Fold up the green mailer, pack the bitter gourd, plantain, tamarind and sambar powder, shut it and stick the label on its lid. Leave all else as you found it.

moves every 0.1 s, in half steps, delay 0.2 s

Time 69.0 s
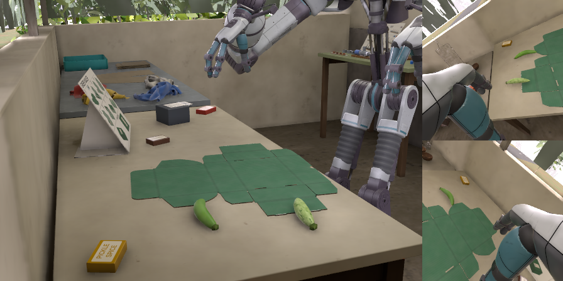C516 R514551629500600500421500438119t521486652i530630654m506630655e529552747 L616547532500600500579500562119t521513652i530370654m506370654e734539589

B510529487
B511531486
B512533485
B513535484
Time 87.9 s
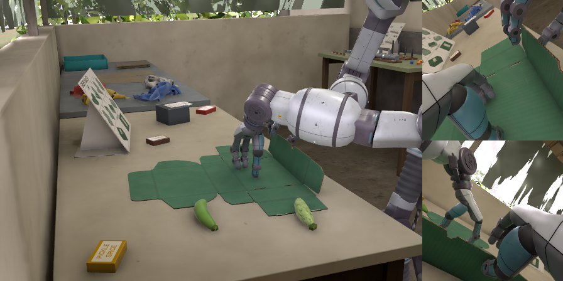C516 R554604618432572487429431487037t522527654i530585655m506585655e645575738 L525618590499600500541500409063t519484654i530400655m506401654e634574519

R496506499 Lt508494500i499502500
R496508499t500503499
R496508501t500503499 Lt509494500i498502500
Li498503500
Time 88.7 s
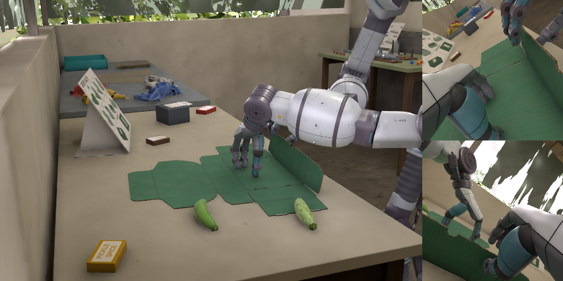C516 R554604618432572487429431487033t522532653i530585655m506585655e645575738 L525618590499600500540501408063t520484653i530400655m506401654e634574519

R468502494509496453500e430488497 L504502499i499503500
R468504494511496443500t500499500e411484493 L502484500
R473510495513498439500e406488479 L500468500t502499500
R480516494513498439500e415492469 L502472500t494504500i501499500
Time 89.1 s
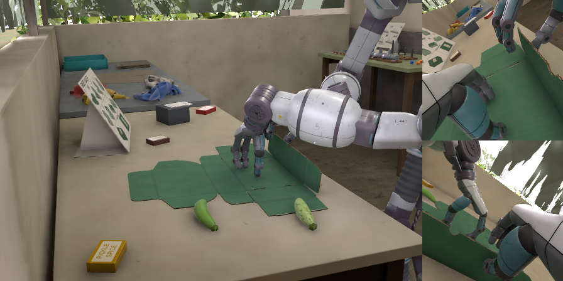C516 R550606618450586490416449483033t521532653i530585655m506586655e639575738 L525617590500600501541501409056t529478653i528402655m506401654e634575518

R485520495511498443500i500499500m500499500e422496466 Lt492505500i501498500
R491514498509500460500i500495500m500495500e446498474 L502500502t493505500i501498500
R500510500504500479500m500494500 L502506502
R504504501i500494500m500494500
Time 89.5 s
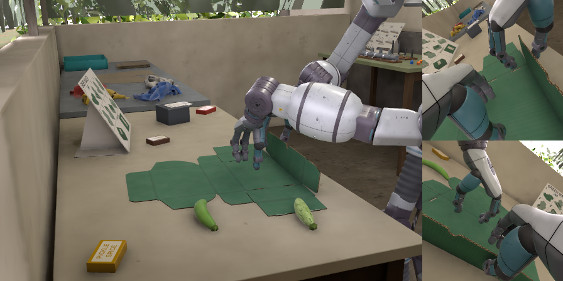C516 R547609617487599497403487480034t521530653i530585655m506585655e621573733 L525612590499600501541502409059t523481653i529402655m506401654e634573517

R509506502i500494500m500494500
R509508502502500498500i500494500m500494500
R507506503i500494500m500494500
R504506501i500494500m500494500
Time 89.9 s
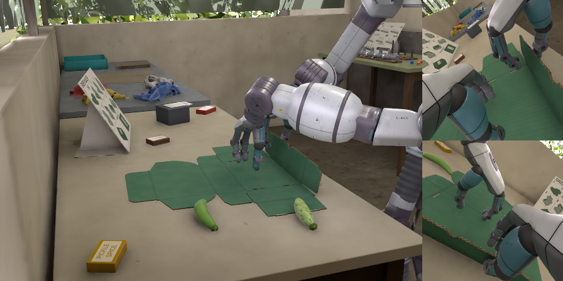C516 R549609617492600498402492480026t521531653i530577655m506577655e618573731 L525612590499600502541502409061t522483653i530401655m506401654e634573517

R506506501500500498500i500494500m500494500
R508506500i500494499m500494499
R507504503500500498500i500494499m500494499
R507504503502500498500t501505499i500497499m500499499
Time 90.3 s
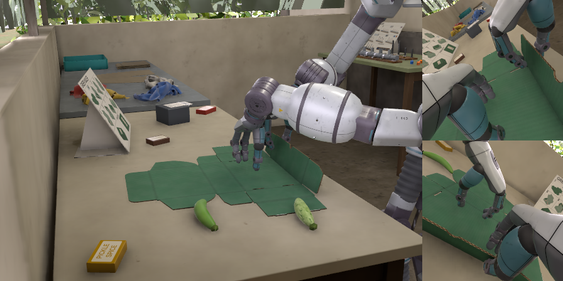C516 R549610617493600498402493480019t521531653i530570655m506570655e618573731 L525612590499600502541502409061t522483653i530401655m506401654e634573517

R506504501502500498500t500502500i500501500
Rt500505500i500498500m500498500
R502504500500500498500t500505501i500498501
Rt500506500
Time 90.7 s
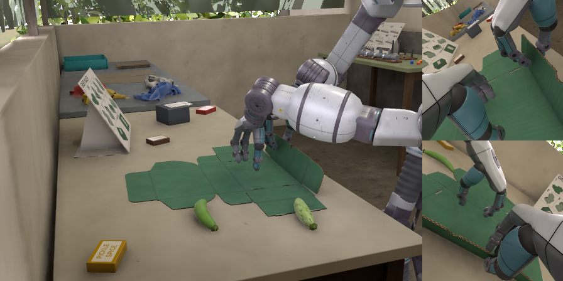C516 R551610617495600499402494480013t521534653i530567654m506568654e619573732 L525612590499600502541502409061t522483653i530401655m506401654e634573517

Rt500506500
Rt501507498i500496498m500499499
Rt502515496i500490496m500496498
Rt503522492i499486493m500494496
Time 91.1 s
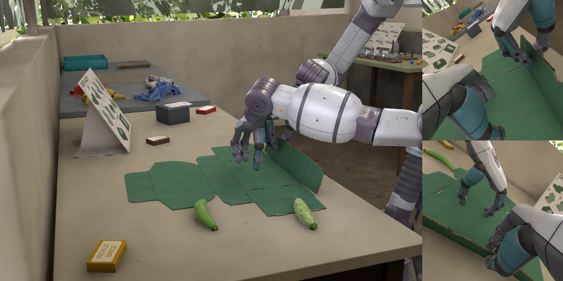C516 R551610617495600499402495480004t521539653i530564655m506564654e619573732 L525612590499600502541502409061t522483653i530401655m506401654e634573517

Rt502521493i499487494m500494497
R502500502t502521493i499486494m501493497
R506500501 L500504500
Ri500485494
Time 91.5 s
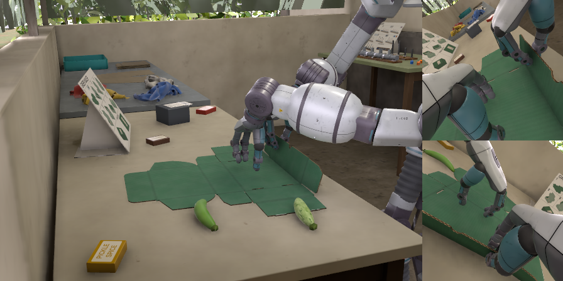C516 R551610617495600499402495480000t521543652i529562653m506563653e619573732 L525612590499600502541502409061t522483653i530401655m506401654e634573517

Rm500493497
hold
hold
hold
B500499501
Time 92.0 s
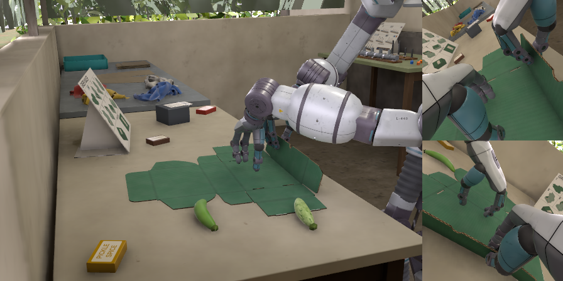C516 R551610617495600498402495480000t521543652i528561654m506563654e619573732 L525613590499600502541502409061t522483653i530401655m506401654e634573517

B499495503
B497489506
B495482510
L501500506 B494476513
B493471516
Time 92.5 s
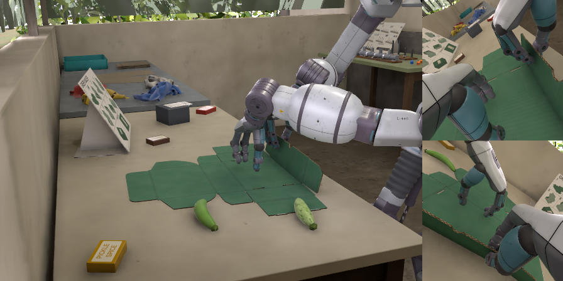C516 R551610618495600499402495479000t521543652i528561654m506562654e618573733 L525613590499600502542502409061t522483653i530401655m506401654e635573519

B493467518
B492464520
B491463521
B491463521
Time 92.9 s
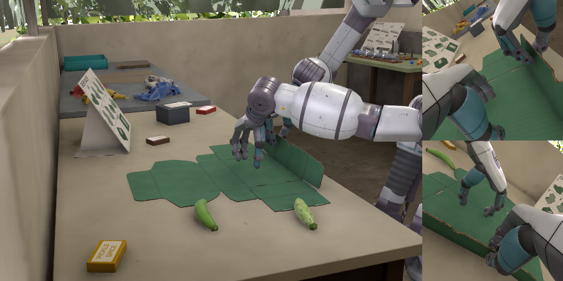C516 R550610625495600498404495474000t521543652i528561654m506563654e612573742 L526613596499600502546502411061t522483653i530401655m506401654e638574529

B492465520
B492467519
B493470517
B494474514
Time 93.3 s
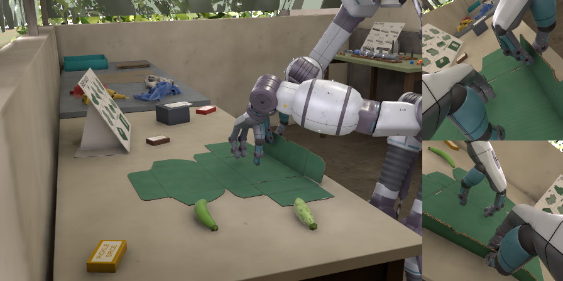C516 R548610633495600498405495468000t521543652i528561654m506563654e603573753 L526613603499600501552502414061t522483653i530401655m506401654e642574542

B495480511
B496486508
B498492505
hold
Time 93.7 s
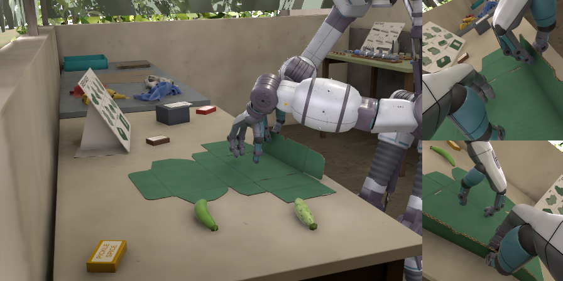C516 R547610639495600498407495465000t521543652i528561654m506563654e596573761 L525613607499600501555502416061t522483653i530401655m506401654e644573552

hold
hold
hold
hold
